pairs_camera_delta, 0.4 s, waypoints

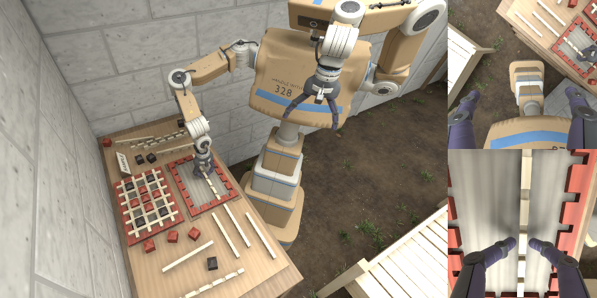R -90 121 1085, 0 68 74, 88 -35 32, 18, tips 0 -18 146, 0 17 146. L 265 -89 704, -1 68 73, -93 -27 24, 126, tips 0 75 146, 0 -74 147. Base. Camera 1718, 1 -69 -73

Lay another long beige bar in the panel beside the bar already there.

R: position x=-2 y=-21 z=-15 rotation rx=+0.5 ry=+1.2 rz=+1.3 grip=+2 thumb thumb_x=+0 thumb_y=-1 thumb_z=+0 index index_x=+0 index_y=+1 index_z=+0 | L: position x=+0 y=+0 z=+0 rotation rx=+0.0 ry=-0.1 rz=+0.1 | base forward=+0 left=+0 turn_left=+0.0
